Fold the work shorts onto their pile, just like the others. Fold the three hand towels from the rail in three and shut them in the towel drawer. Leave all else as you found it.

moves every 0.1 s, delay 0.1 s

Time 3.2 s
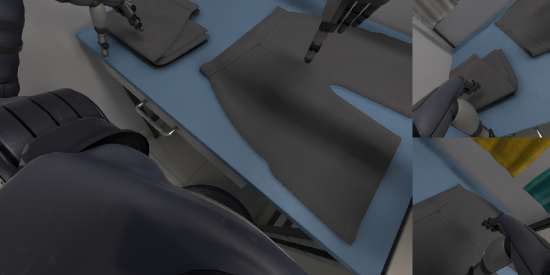C565 R560561331500600500556500583096t515488623i521606624m504606625r487607622l472604602e608527261 L449574351500600500444500417096t515512623i521394624m504394625r487393622l472396602e388580297 E534565

hold
E490490
E466465
E435432
E408405
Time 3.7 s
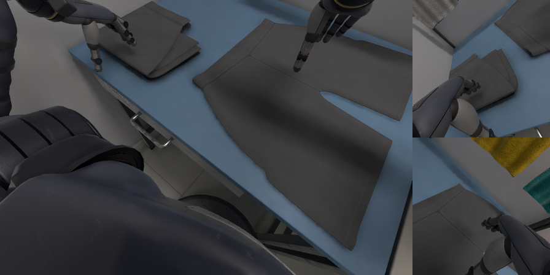C560 R552562334500600500549500587096t515488623i521606624m504606625r487607622l472604602e606529268 L440576345500600500451500413096t515512623i521394624m504394625r487393622l472396602e383582287 E529560

E396393
E404401
E430428
hold
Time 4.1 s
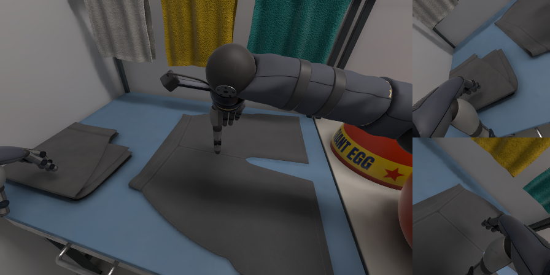C535 R505572340500600500509500600096t515488623i521606624m504606625r487607622l472604602e582538302 L399586305500600500491500400096t515512623i521394624m504394625r487393622l472396602e370591228 E505535

hold
hold
hold
hold
hold
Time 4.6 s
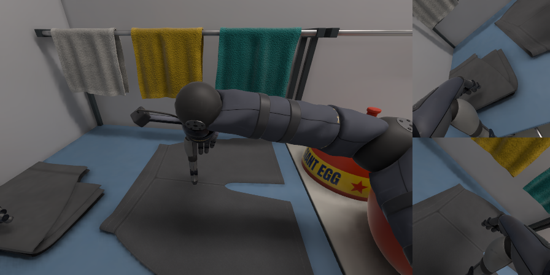C530 R494574340500600500500500600096t515488623i521606624m504606625r487607622l472604602e574541309 L392588294500600500500500400096t515512623i521394624m504394625r487393622l472396602e371593216 E500530

hold
E508502
E532507
E565514
E597521
E617526
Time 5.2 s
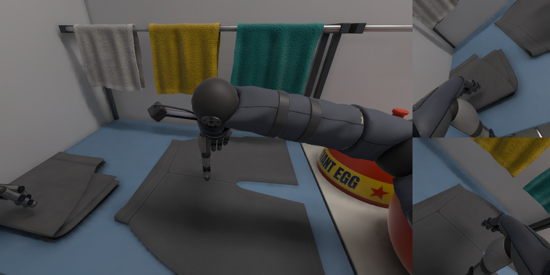C531 R508574340500600500511500599096t515488623i521606624m504606625r487607622l472604602e583540300 L400587307500600500489500401096t515512623i521394624m504394625r487393622l472396602e370593231 E507531

E622527
E610525
E582518
hold
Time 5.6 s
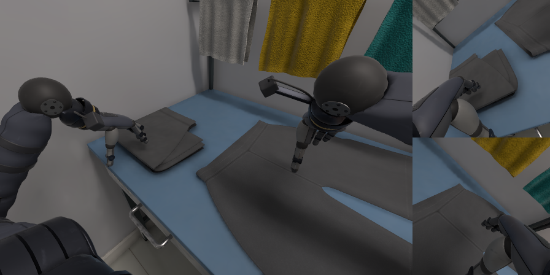C538 R563571323500600500558500581096t515488623i521606624m504606625r487607622l472604602e609537251 L453584346500600500442500419096t515512623i521394624m504394625r487393622l472396602e390590295 E536538

hold
hold
hold
hold
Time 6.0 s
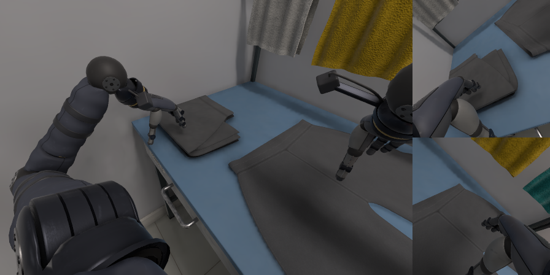C540 R577570313500600500570500571096t515488623i521606624m504606625r487607622l472604602e612537234 L472584353500600500430500429096t515512623i521394624m504394625r487393622l472396602e402589312 E545540

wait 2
E496500
E479499
E452497
E420495
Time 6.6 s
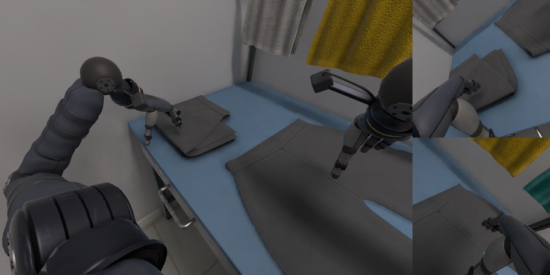C539 R573570316500600500567500574096t515488623i521606624m504606625r487607622l472604602e612537239 L467584351500600500433500426096t515512623i521394624m504394625r487393622l472396602e398589307 E542540

E390493
E367492
E352491
E346491
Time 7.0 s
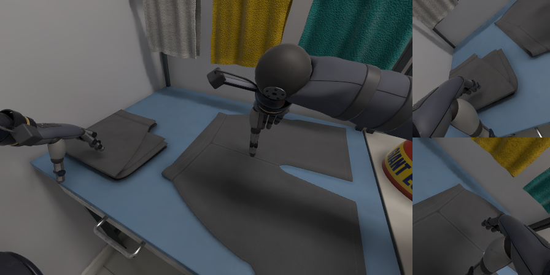C538 R524571339500600500525500597096t515488623i521606624m504606625r487607622l472604602e593537288 L413584321500600500475500403096t515512623i521394624m504394625r487393622l472396602e373590250 E515538

E350491
E365492
E388493
E418495
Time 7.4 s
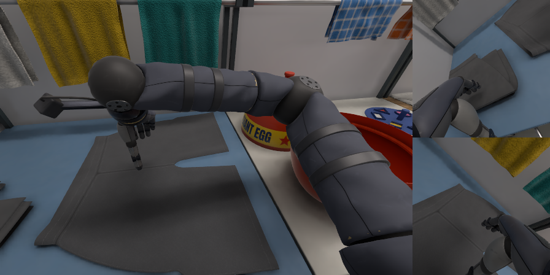C536 R452572330500600500462500593096t515488623i521606624m504606625r487607622l472604602e538538331 L374585249500600500537500407096t515512623i521394624m504394625r487393622l472396602e384591168 E478536

E451497
hold
hold
hold
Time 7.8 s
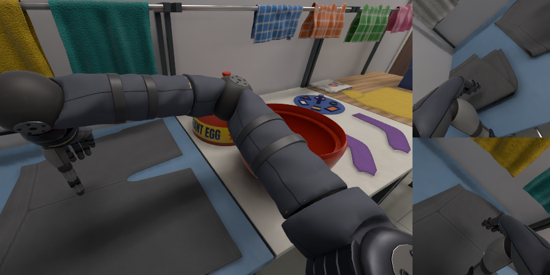C535 R430572316500600500443500582096t515488623i521606624m504606625r487607622l472604602e514539336 L372586220500600500557500418096t515512623i521394624m504394625r487393622l472396602e400591143 E465535

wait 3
E502500
E519503
E548509
E580516
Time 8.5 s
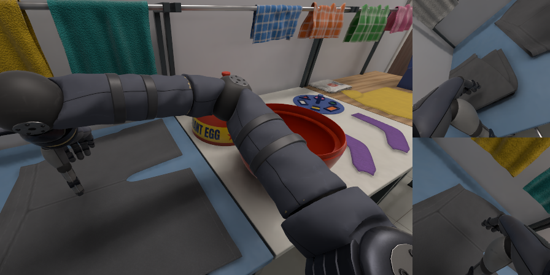C535 R431572316500600500443500582096t515488623i521606624m504606625r487607622l472604602e514539336 L372586220500600500557500418096t515512623i521394624m504394625r487393622l472396602e399591144 E465535

E602521
E606521
E591518
E559512
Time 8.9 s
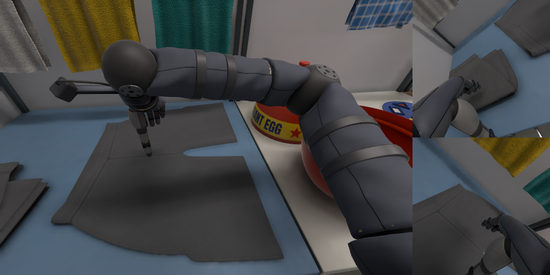C539 R471570337500600500479500598096t515488623i521606624m504606625r487607622l472604602e556537323 L380584272500600500520500402096t515512623i521394624m504394625r487393622l472396602e375589190 E488540

hold
hold
hold
hold
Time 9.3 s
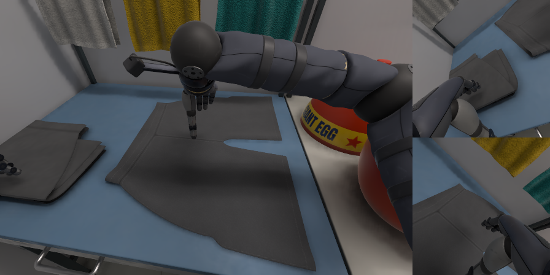C542 R494569341500600500499500600096t515488623i521606624m504606625r487607622l472604602e574536311 L391583295500600500501500400096t515512623i521394624m504394625r487393622l472396602e371588216 E500542

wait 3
R500497500 L500497500
R500491500e500491500 L500491500e500491500
R500484500e500484500 L500484500e501484499
R501479499e500479500 L500479499e501479499
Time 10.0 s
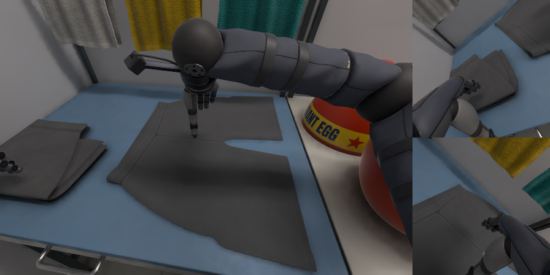C542 R495569341500600500500500600096t515488623i521606624m504606625r487607622l472604602e574534310 L392582296500600500500500400096t515512623i521394624m504394625r487393622l472396602e370587218 E500542

R501476499e500477500 L501476499e499477501
R500474500e500476499 L501474500e498476502
R500476501e499477500 L500476500e498477502
R500480500e500480500 L500480500e500480500
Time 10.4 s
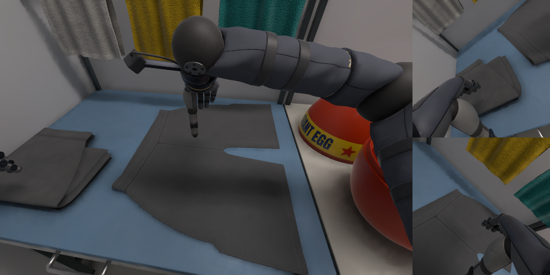C542 R495568341500600500500500600096t515488623i521606624m504606625r487607622l472604602e574535310 L392581296500600500500500400096t515512623i521394624m504394625r487393622l472396602e370587218 E500542

R500481500e500481500 L500481500e501481500
R500479500e500480500 L500479500e500479500
R500479500e500479500 L500479500e500479500
R500480500e500479500 L500480500e500480500
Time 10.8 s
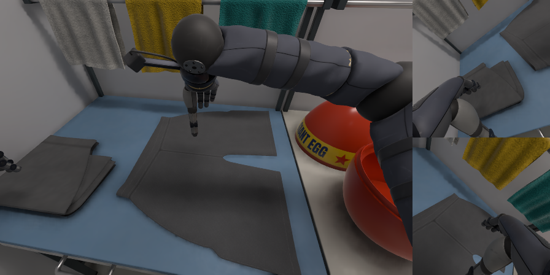C542 R495567341500600500500500600096t515488623i521606624m504606625r487607622l472604602e574534310 L392581296500600500500500400096t515512623i521394624m504394625r487393622l472396602e370586218 E500542

R500480500e500480500 L500480500e500480500
R500481500e500481500 L500480500e500480500
R500481500e500481500 L501481500e500481499
R501482499e500481500 L501482500e500481499
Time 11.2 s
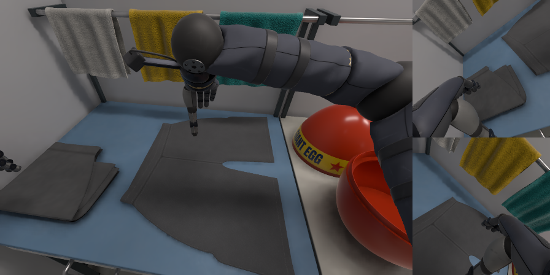C542 R494567341500600500500500600096t515488623i521606624m504606625r487607622l472604602e574535310 L392581296500600500500500400096t515512623i521394624m504394625r487393622l472396602e370587218 E500542

R501484499e501483500 L500484500e501483498
R500489500e501487501 L500489500e503488497
hold
hold
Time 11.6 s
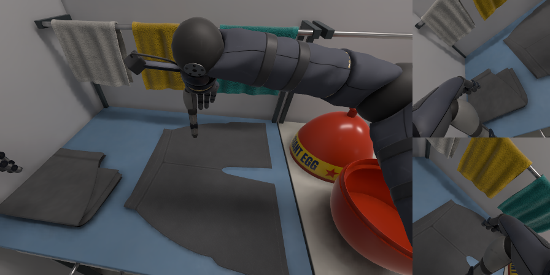C542 R495569341500600500500500600096t515488623i521606624m504606625r487607622l472604602e574536310 L392583296500600500500500400096t515512623i521394624m504394625r487393622l472396602e371588218 E500542

hold
hold
hold
R502505503t500501500i500499500m500499500r500499500 L502505503501501500500t500499500i500501500r500501500l500501500
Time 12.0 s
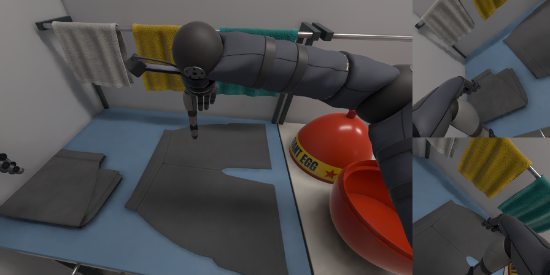C542 R494569341500600500500500600096t515488623i521606624m504606625r487607622l472604602e574536310 L392583296500600500500500400096t515512623i521394624m504394625r487393622l472396602e371589217 E500542

R503512506i500499500m500499500r500498500l500498501 L505511508502502500500t500493502i500504501m500502500r500504500l500502501
R505517509t500507502i500496501m500498500r500498500 L508517512503503500500t500497501i500502501m500503500r500503500
R506520511t500503501m500496500r500496500l500498501 L509520515504503499500t500490503i500506502r500505500l500503502
R508524513r500497500l500499501 L511524517505504499500t500483503i500510503m500504501
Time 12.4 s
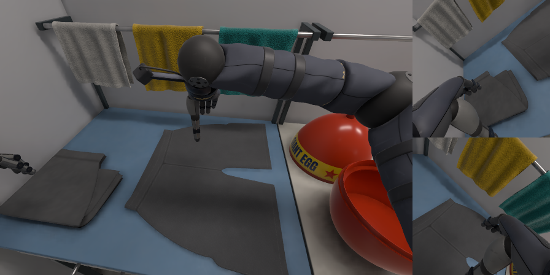C542 R496575344500600500500500600096t515491624i521603625m504605625r488605622l472602603e576539311 L394589300500600503497503400096t515508624i521397625m504396625r488397622l472397603e372591216 E500542

R510527515t500502500i500497500m500496500r500497500 L513527520505505500500t500497500i500505500m500505500r500505500l500503502
R512529517t500504501i500497501m500499500r500497500l500497502 L516529523506505500500i500501499r500505500l500503501
R514531519t500512502i500494501m500498500r500495500l500496502 L517529526507505499500t500506498i500501498m500504500r500505500l500504502
R515530520t500502500i500499500m500499500 L518527527507506499500t500500499i500501498m500505500r500505500l500502501
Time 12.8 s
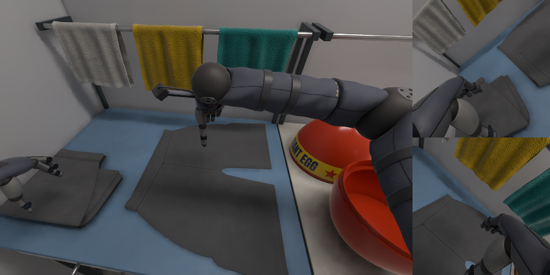C542 R501588351500600500500500600090t515495625i521599626m504601625r488600622l472600605e580545311 L401601310502599511489511401083t515502625i521406628m504401625r488403622l472402605e374594215 E500542

R516528519t500510501i500494500m500496500r500496500l500496502 L518525528507506499500i500503498m500505500r500505500l500503501e498501507
R517527519t500496498i500500499r500497500l501500500 L519522528507506499500t500497500i500500499m500504500r500504500
R517526519t500500499i500497500m500495500r500495500l500498501 L519518529507505499500t500496500i500503500m500505500r500505500l500505502
R518524520t500499499i500498500m500495500l500497501 L520513530506504499500i500504500m500505500l500503501
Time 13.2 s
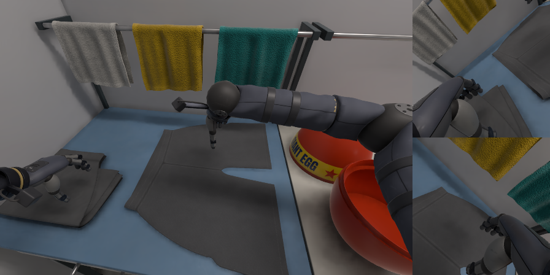C542 R508600360500600500500500600080t515501625i521595626m504597625r488595622l472597606e585552310 L409611323505598520480521404078t515500625i521408626m504406625r488408622l473408608e374595218 E500542

R519522520t500503500i500496500m500495500r500496500l500496502 L521510531t500497500m500505500r500504500l500503501
R520520520t500504500m500495500 L522508532501501500500t500497500i500504500m500505500e499500538
R520519520t500504500i500497500m500495500r500496500l500495502 L524506533500500500500t500497500i500504500m500505500r500504500l500501500e506510543
R521518519501500500500t500503500i500496500m500495500l500497501 L526505533499499500500t500497500i500504500m500504500e514519545
